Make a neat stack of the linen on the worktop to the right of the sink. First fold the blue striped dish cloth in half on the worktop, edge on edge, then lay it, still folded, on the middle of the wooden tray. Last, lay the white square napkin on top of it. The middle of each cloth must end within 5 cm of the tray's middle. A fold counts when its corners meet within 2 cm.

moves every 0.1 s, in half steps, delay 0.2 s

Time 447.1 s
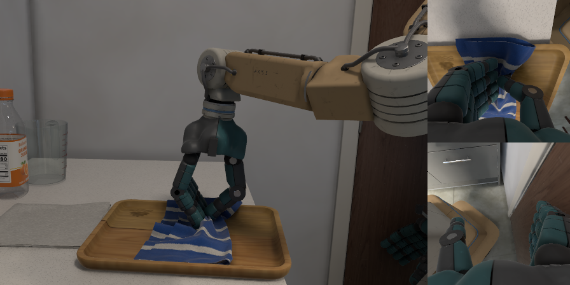C511 R651652565434575504509503600156t500404681i543593684m514593684r486593684l457593684e722537520 L497570452492600501599508494000t500510676i543488682m514488682r486488682l457488682e558504392

L488494502
L494496501
hold
hold
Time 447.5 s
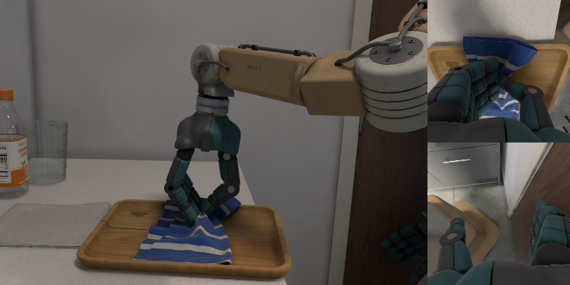C511 R651652565434575504509503600156t500404681i543593684m514593684r486593684l457593684e722537520 L493569452492600501600508494000t500510677i543488682m514488682r486488682l457488682e557504394

L504490499
L502484500t500499500
L502482500
L504480499
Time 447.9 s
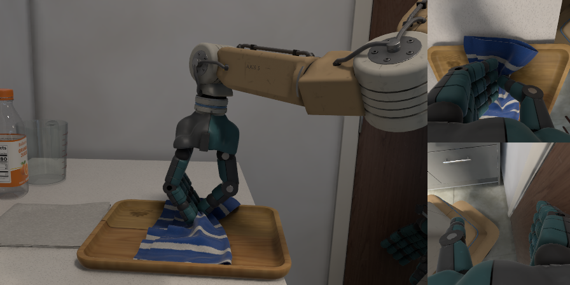C511 R651652565434575504509503600156t500404681i543593684m514593684r486593684l457593684e722537520 L493569452492600501600508494000t500510677i543488682m514488682r486488682l457488682e557503393

L504480499
L504482499
hold
hold
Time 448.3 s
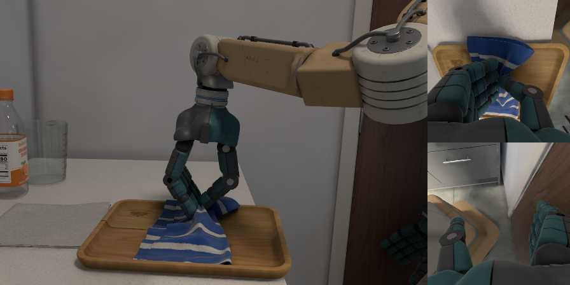C511 R651652565434575504509503600156t500404681i543593684m514593684r486593684l457593684e722537520 L494565452492600501600508494000t500510677i543488682m514488682r486488682l457488682e555500392

hold
hold
hold
L510496501
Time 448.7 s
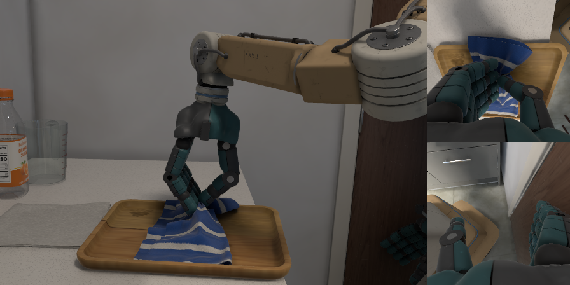C511 R651652565434575504509503600156t500404681i543593684m514593684r486593684l457593684e722537520 L494565452492600501600508494000t500510677i543488682m514488682r486488682l457488682e555500392

L518496500
L524496499
L528496498
L530496498
L528496498
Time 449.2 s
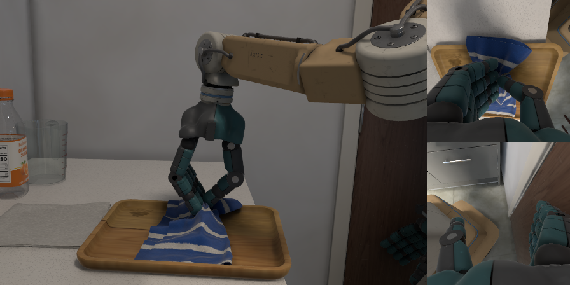C511 R651652565434575504509503600156t500404681i543593684m514593684r486593684l457593684e722537520 L497565452492600501599508494000t500510677i543488682m514488682r486488682l457488682e557499389

L522496499
L518498500
hold
hold
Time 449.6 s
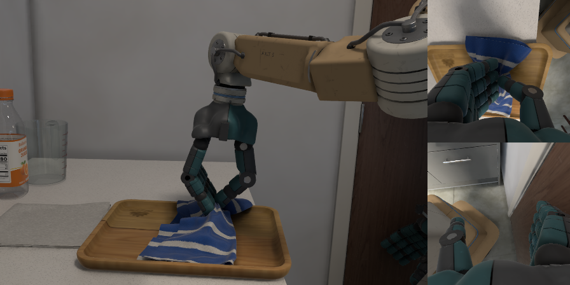C511 R651652565434575504509503600156t500404681i543593684m514593684r486593684l457593684e722537520 L502565451492600501599508494000t500510677i543488682m514488682r486488682l457488682e559498387

hold
L492496501
L480496501
L468496502
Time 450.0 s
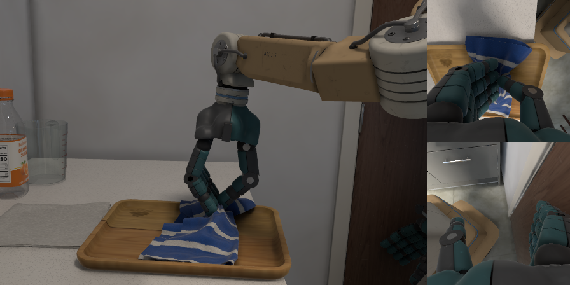C511 R651652565434575504509503600156t500404681i543593684m514593684r486593684l457593684e722537520 L502565452492600501600508494000t500510677i543488682m514488682r486488682l457489682e559499387

L464500503
L466504502
L470506502
L482508500
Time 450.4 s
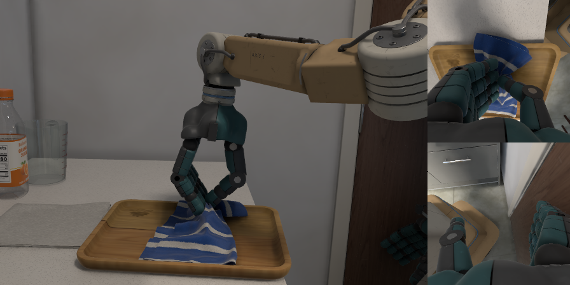C511 R651652565434575504509503600156t500404681i543593684m514593684r486593684l457593684e722537520 L495565452493600501600507494000t500510677i543488682m514488682r486488682l457489682e556501392

L498510500
L514512498
L522510499500500502500
L522508499
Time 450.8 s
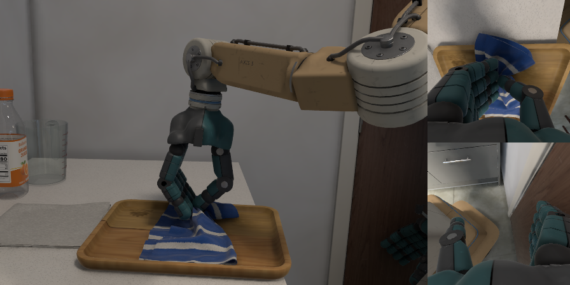C511 R651652565434575504509503600156t500404681i543593684m514593684r486593684l457593684e722537520 L491568452493600501600507494000t500510677i543488682m514488682r486488682l457489682e556503394

L518506500
hold
hold
L502496500
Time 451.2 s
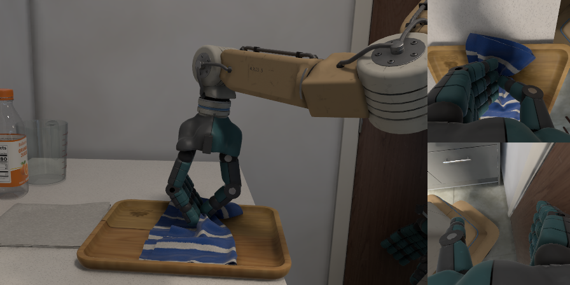C511 R651652565434575504509503600156t500404681i543593684m514593684r486593684l457593684e722537520 L495571452492600501599508494000t500510677i543488682m514488682r486488682l457489682e558504393

hold
L502498500
L502502500
L504504501
L504506499
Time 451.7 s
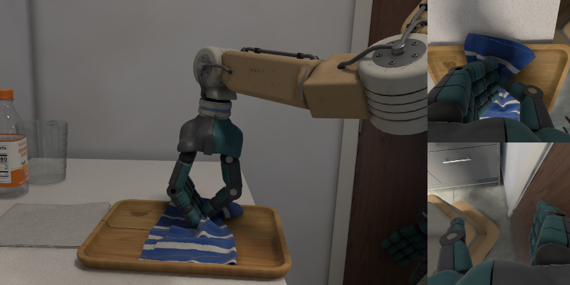C511 R651652565434575504509503600156t500404681i543593684m514593684r486593684l457593684e722537520 L495571452492600501599508494000t500510677i543488682m514488682r486488682l457489682e558505393

L502506500
L502508500
L502496500
hold
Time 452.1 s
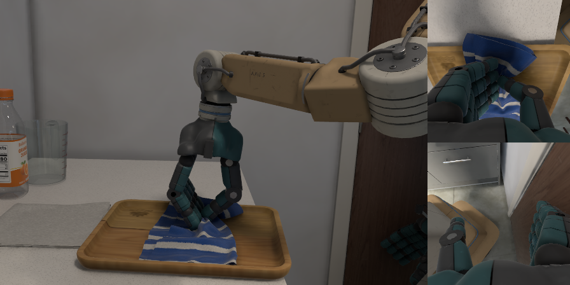C511 R651652565434575504509503600156t500404681i543593684m514593684r486593684l457593684e722537520 L495572452492600501599508494000t500510677i543489682m514489682r486489682l457489682e559506394

hold
hold
hold
hold
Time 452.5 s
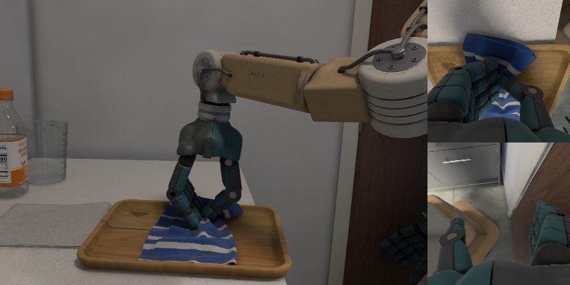C511 R651652565434575504509503600156t500404681i543593684m514593684r486593684l457593684e722537520 L495572452492600501600508494000t500510677i543489682m514489682r486489682l457489682e559505393

L504498499t500499500i500501500m500501500r500501500l500501500
L508498499500500498500t500503502i500499501m500499501r500499501l500499501
L510498499t500510503i500494501m500494501r500494501l500494501
L508498499t500512503i500493501m500493501r500493501l500493501
